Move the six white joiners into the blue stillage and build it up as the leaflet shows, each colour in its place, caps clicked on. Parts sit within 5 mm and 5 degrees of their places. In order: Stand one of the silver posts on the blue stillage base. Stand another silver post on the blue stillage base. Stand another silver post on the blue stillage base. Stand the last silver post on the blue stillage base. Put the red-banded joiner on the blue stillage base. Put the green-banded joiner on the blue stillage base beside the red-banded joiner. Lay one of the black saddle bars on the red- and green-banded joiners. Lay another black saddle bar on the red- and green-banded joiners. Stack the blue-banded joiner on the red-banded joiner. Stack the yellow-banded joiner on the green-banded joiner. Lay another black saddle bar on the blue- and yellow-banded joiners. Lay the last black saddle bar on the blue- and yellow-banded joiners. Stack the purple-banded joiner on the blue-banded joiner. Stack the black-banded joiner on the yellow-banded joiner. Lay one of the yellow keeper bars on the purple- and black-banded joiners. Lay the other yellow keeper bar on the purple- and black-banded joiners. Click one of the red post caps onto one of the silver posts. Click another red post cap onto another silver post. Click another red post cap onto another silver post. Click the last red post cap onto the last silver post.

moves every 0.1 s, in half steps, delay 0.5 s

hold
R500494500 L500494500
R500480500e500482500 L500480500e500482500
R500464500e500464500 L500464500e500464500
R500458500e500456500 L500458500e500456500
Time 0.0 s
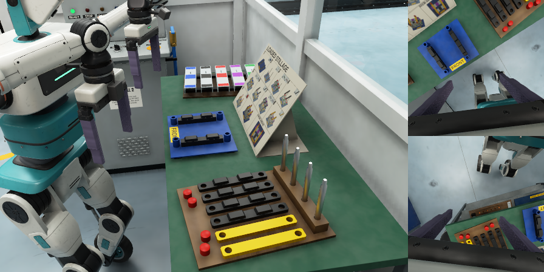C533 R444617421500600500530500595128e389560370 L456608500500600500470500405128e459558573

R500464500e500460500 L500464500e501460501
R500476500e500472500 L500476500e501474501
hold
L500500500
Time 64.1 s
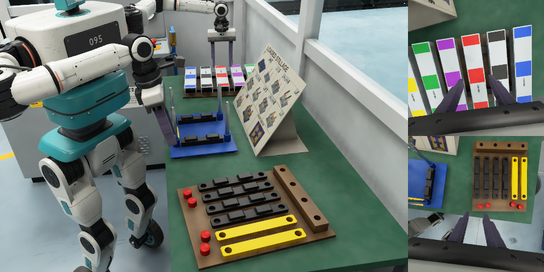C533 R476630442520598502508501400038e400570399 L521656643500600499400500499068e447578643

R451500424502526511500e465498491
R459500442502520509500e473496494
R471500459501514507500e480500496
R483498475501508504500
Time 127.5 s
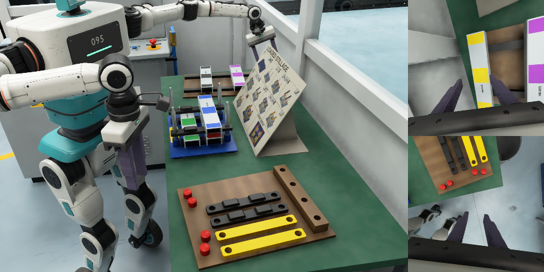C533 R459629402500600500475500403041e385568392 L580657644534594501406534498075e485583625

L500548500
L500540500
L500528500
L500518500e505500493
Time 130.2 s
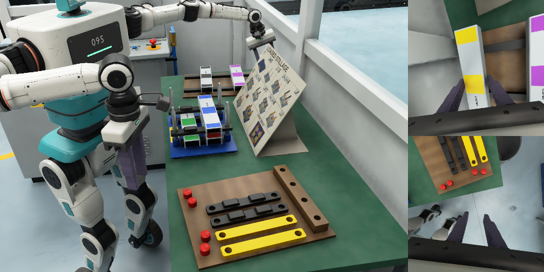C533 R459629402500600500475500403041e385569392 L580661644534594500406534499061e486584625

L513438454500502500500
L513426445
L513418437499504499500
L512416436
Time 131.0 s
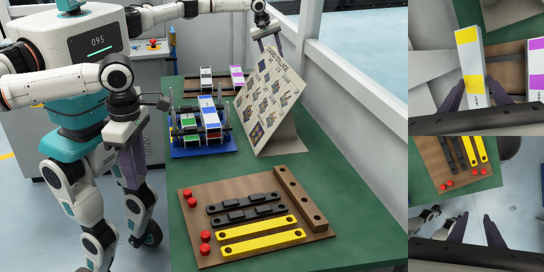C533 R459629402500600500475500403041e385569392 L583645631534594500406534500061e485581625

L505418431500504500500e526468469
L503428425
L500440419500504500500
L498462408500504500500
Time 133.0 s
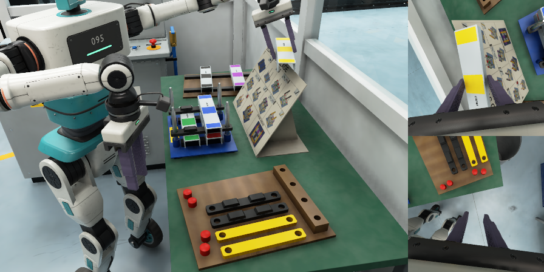C533 R459630402500600500475500403041e385568392 L570606536534594495407535515061e504569596

L426518426499506501500e508498461
L423522432500506500500e506500462
L419524436500506500500
L417524440499506501500
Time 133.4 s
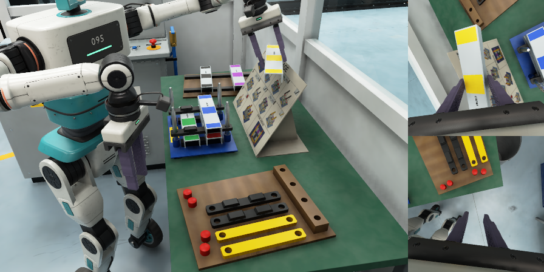C533 R459629402500600500475500403041e385568392 L557607517534594493408535519061e507568588

L415524444500506503500
L411526451501508501500
L406526455500508500500
L405524459500506500500e500498455
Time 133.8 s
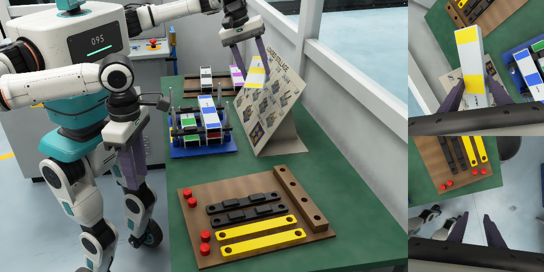C533 R459630402500600500475500403041e385568392 L540611501534594492409535523061e508567580

L404524465499506501500
L401526470499508501500
L399526477501508501500
L399524483501506501500
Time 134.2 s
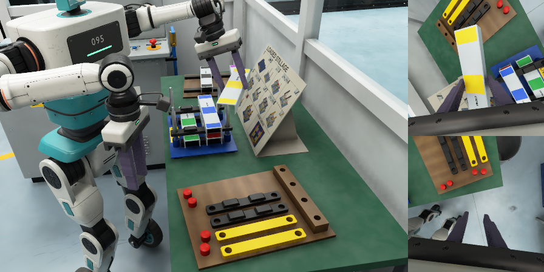C533 R459629402500600500475500403041e385568392 L521617489533594490410535527061e509568570

L401524489500506500500
L411522496500506500500
L425518500500506503500e485482462
L443514502500504503500e486472472
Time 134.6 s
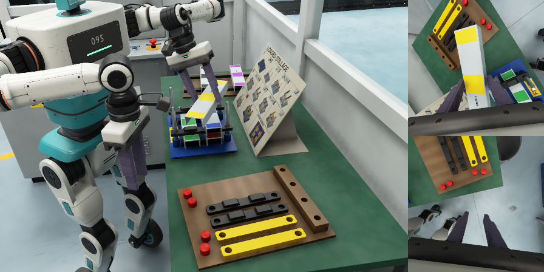C533 R459629402500600500475500403041e385568392 L500623482533594488412535531061e509569559

L462508502501504501500e490482480
L480504502e496490493
hold
hold
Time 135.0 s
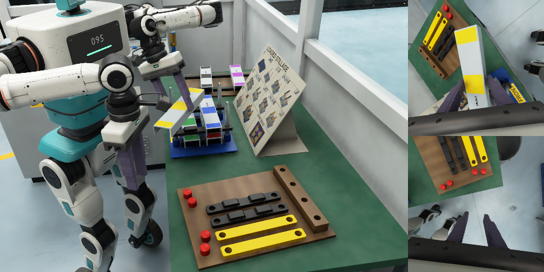C533 R459629402500600500475500403041e385568392 L480628480533594487413535535061e507570547

L500498500
B500500501
B500500508
B500500520
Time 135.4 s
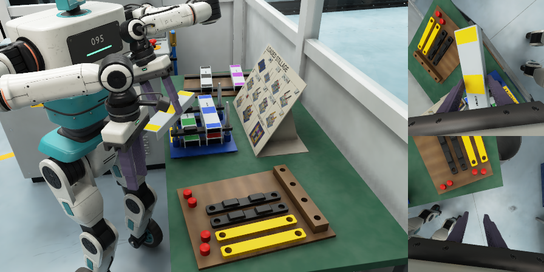C533 R459630402500600500475500403041e385568392 L473630480531594487414534537061e504566542

R501500501 B500500534
R503500503 B500500547
R503500503 B500500558
L500498503 B500500566
B500500571
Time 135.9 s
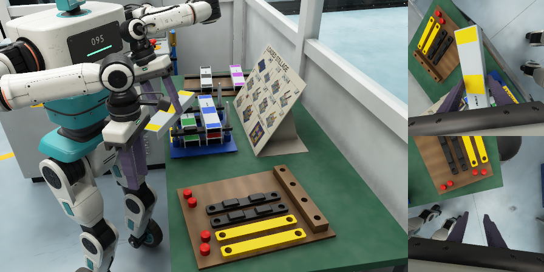C533 R460629402500600500476500403041e386568392 L473630481531594487413534536061e504566544

B500500573
B500500572
B500500567
B500500560
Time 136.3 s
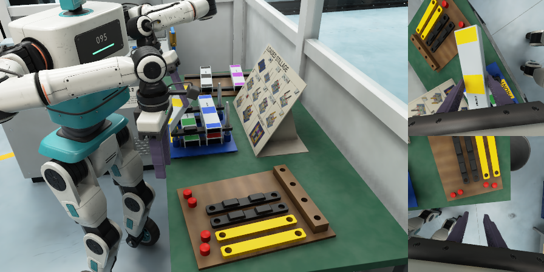C533 R476629413500600500489500401041e404568393 L478630492533594491409534524061e501566559

B500500551
B500500539
B500500525
L500500497 B500500511
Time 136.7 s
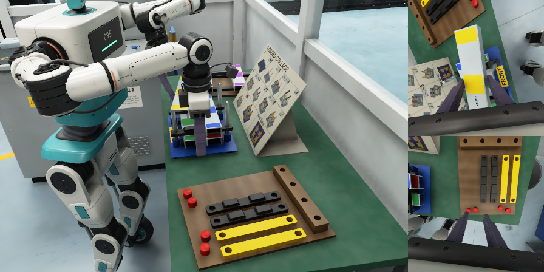C533 R498629435500600500511500401041e433568399 L483630513534594499406534504061e490566582

R499500496
hold
hold
hold
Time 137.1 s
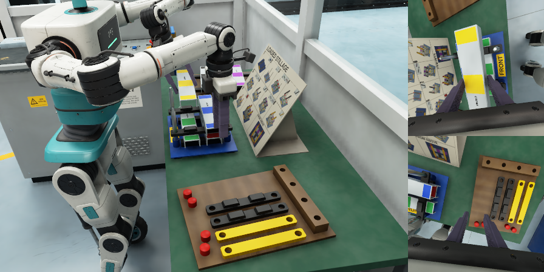C533 R511629453500600500527500404041e452568408 L484630528534594504407534489061e480566598

L500512494500502500500
L499528490500504500500
L499544493
L500556497
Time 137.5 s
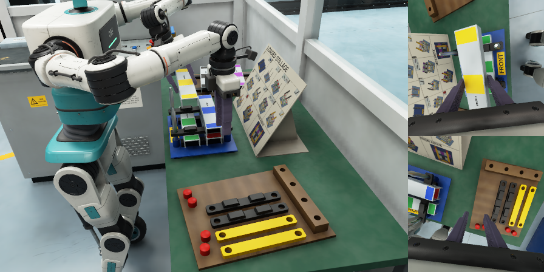C533 R512629455500600500528500404041e454568409 L483630529534594505407534487061e479566599

L500574500
L500584500
L499574501
L499554501
